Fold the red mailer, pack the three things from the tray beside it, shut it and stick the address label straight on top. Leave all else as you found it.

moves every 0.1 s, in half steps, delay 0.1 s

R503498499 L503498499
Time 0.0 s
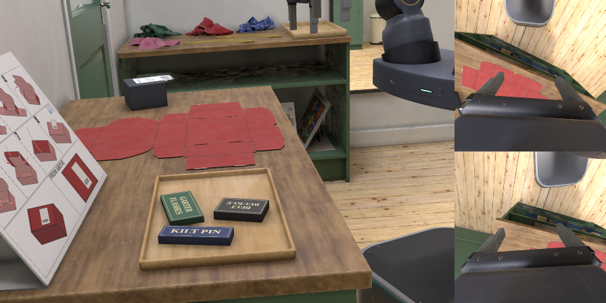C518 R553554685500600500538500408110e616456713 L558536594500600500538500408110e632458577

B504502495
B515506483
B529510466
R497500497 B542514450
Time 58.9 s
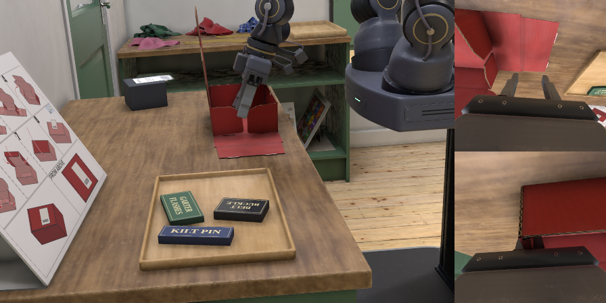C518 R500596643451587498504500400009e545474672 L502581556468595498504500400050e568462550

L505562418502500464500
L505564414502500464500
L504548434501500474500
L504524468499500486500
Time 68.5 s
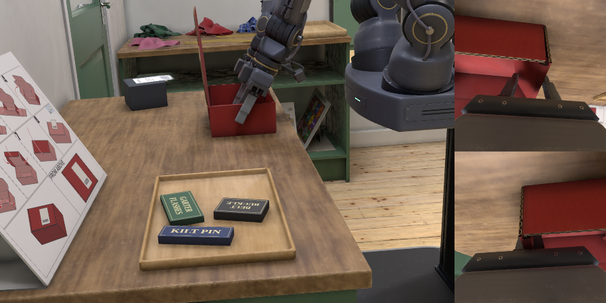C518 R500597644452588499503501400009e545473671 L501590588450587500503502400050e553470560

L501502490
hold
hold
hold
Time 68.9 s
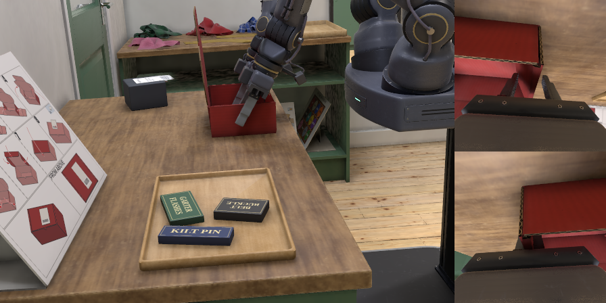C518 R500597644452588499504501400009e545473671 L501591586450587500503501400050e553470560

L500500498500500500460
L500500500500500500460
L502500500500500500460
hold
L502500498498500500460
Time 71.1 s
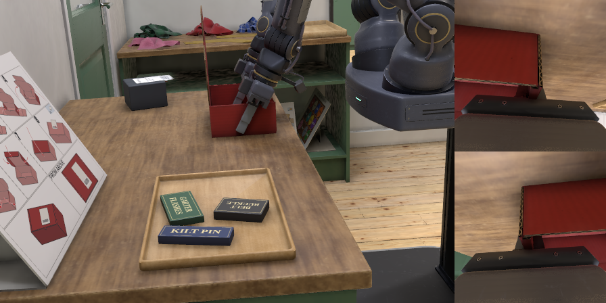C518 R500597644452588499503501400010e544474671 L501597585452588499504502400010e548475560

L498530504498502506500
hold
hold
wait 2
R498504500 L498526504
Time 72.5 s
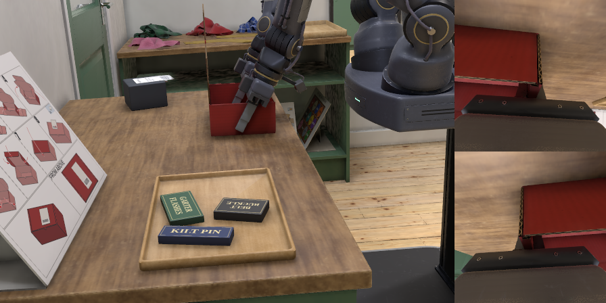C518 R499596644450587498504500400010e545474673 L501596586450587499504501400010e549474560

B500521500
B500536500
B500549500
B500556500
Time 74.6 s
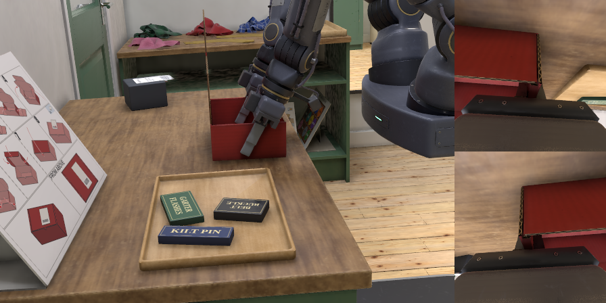C518 R501596599451587498504500400010e547473628 L502596541451587499504501400010e550474515

L500500500500500502540
L502500500500500500540
L502498500500500500540
L502498500500500500539
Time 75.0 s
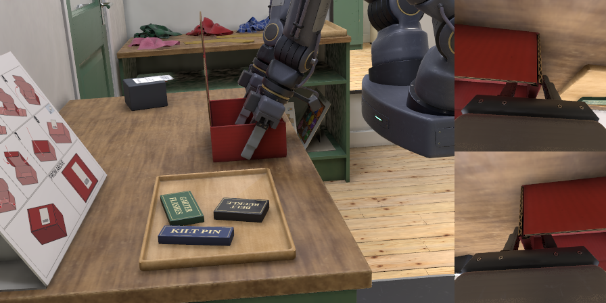C518 R501596599451587498504500400041e547473628 L502596541451587499504501400052e550474515

hold
hold
hold
hold
Le501498518
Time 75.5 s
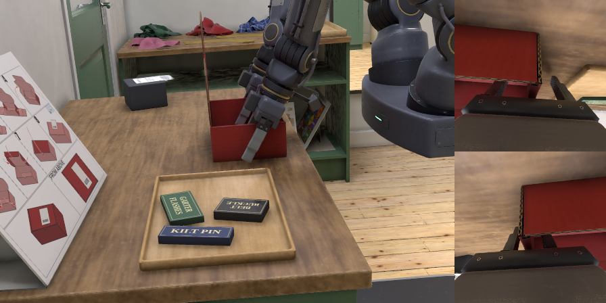C518 R501596599451587498504500400041e547473628 L503596541451587499504501400089e551474515

Le506490542
Le509488556
Le511490557
Le511494555
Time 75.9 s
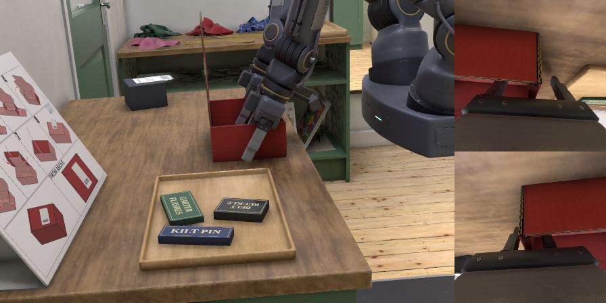C518 R501596599451587498504500400041e547473628 L502596541451587499504501400089e552472522

Le509496552
Le509498546
Le508500540
Le508502538
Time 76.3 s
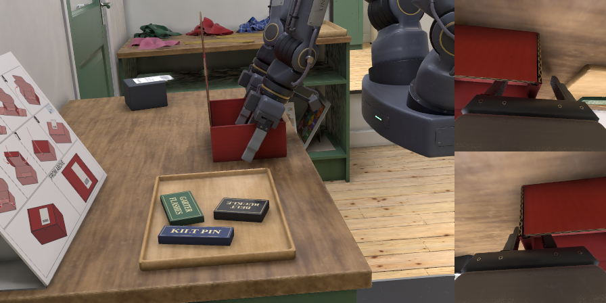C518 R501596599451587498504500400041e547473628 L503596541451587499503501400089e554471532

R510476499500500498500 L510476499
R522442503502500494500 L522438501500500494500
R532416504502500492500e584436503 L534412496500500492500
R533414510500502492500e581450547 L535414486499502490500
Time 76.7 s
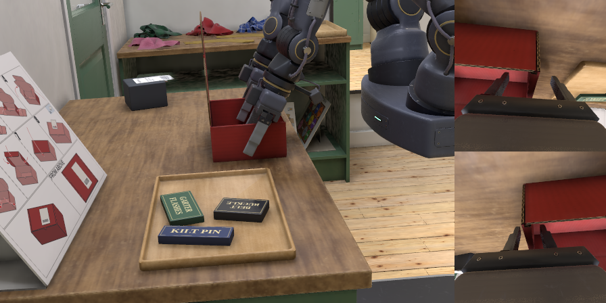C518 R503591600453588499504501400041e553468626 L504590541453588499504501400089e562466539

R532424526e576464568 L526428466499502486500e576466506
R527440549500500500500e572472562 L517452441499500484500
R522452567500500506500e575476558 L511470417499498482500
R519462585501500510500 L506482403501500480500
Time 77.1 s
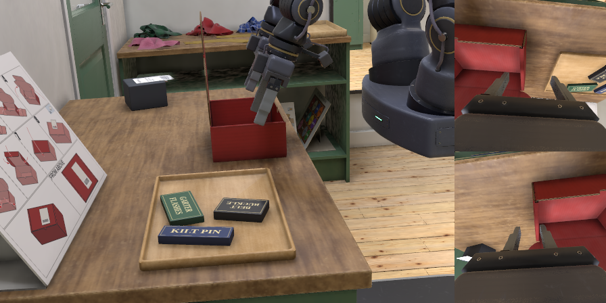C518 R509574606455590499503500400041e570459637 L510575534461592499503500400089e579458540

R514472575501500510500 L500488402499504482500
R508486540500500506500 L491492414499512486500
L482498431497522490500
R500500500 L473500443498530494500
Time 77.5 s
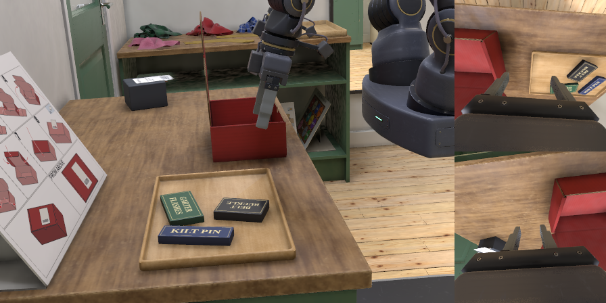C518 R512569619450587498503500400041e583457646 L510572515473596500499500400089e576457528

L469502454498536498500
L468502460498538500500
L466504460498538498500
L466504462498538498500
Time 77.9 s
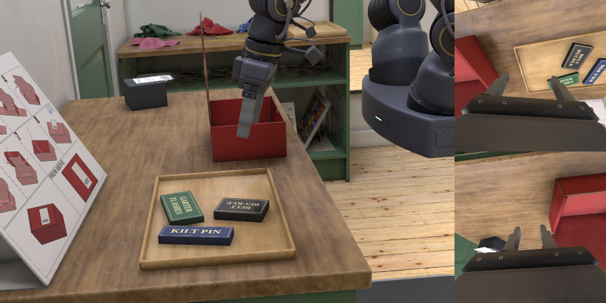C518 R512569619450587499503500400041e583457646 L503573504476597505474499403089e570460517

L466504460500538498500
L468502460500536498500
L468504462498536498500
L468504462498538500500e465530476
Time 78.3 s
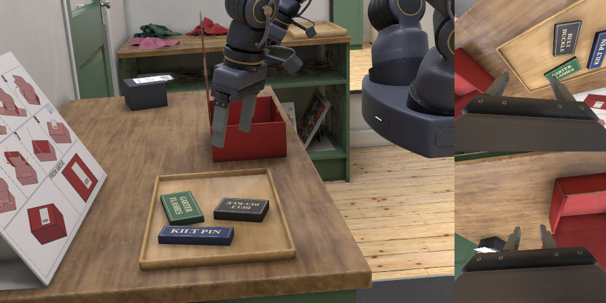C518 R512569619450587499503500400041e583457646 L496574495481598511449499414089e563465509

L468504460498538500500
L466502460498538498500
L466502460498538498500
L468504460500538498500
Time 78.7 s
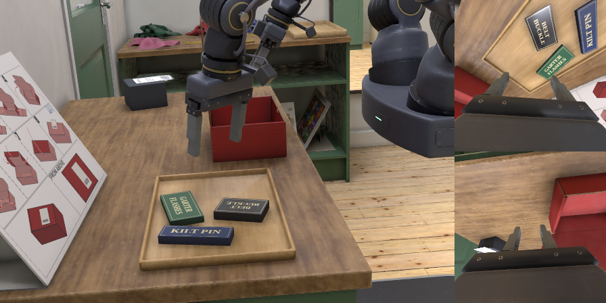C518 R512569619450587499503500400041e583457646 L488575487485598514427499432089e556472504

L468504458500538498500
L468504460498538500500
L468502460498536500500
L468502460498536498500
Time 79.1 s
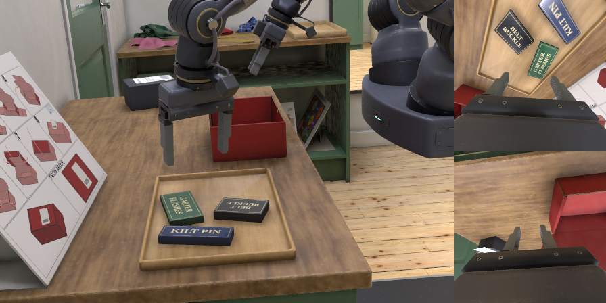C518 R512569619450587499503500400041e583457646 L481576478491598517410500456089e549481497

L474502467498530498500
L487502483
hold
L502498502500500502500
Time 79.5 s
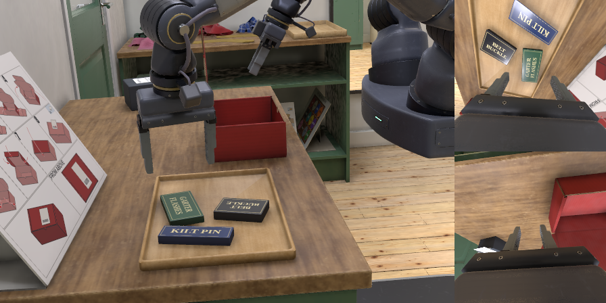C518 R512569619450587499503500400041e583457646 L475577471496598517403501475089e543490493

hold
hold
L502498502
hold
R502498504 L502496502
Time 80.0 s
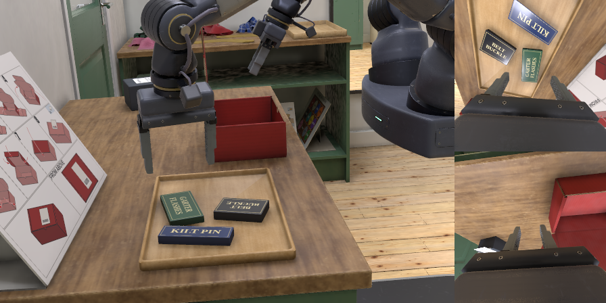C518 R512569619450587499503500400041e583457646 L476577471496598517403500475089e544490493

hold
R502500502 L502498502
hold
hold
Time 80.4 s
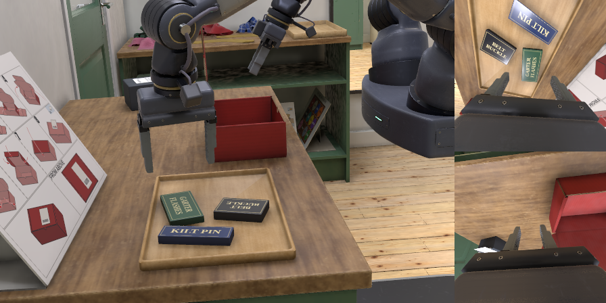C518 R512569620450587499503500400041e583457646 L476577471496598517403500475089e544489493

L502538504500500500497
L502576506500500500496
L502586506
L502566504500500502497
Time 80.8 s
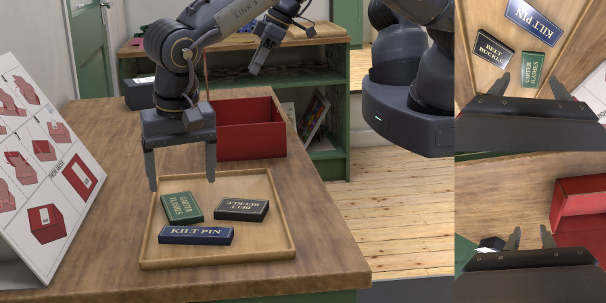C518 R512569620450587499503500400041e583457646 L476587472496598517403501475085e542493492

L504552502
L502536500498500500497e486522505
L502520500
L500504502500500500497
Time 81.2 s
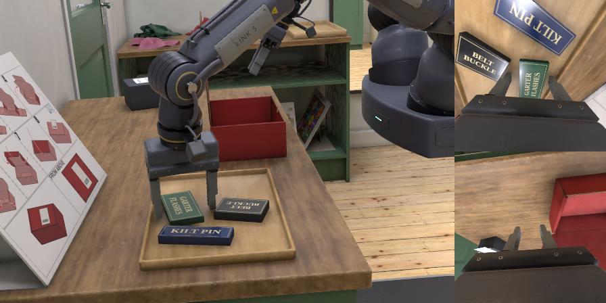C518 R512569620450587499503500400041e583457646 L476598472496599517403500475079e539499492

hold
hold
L502498500500500500494
hold
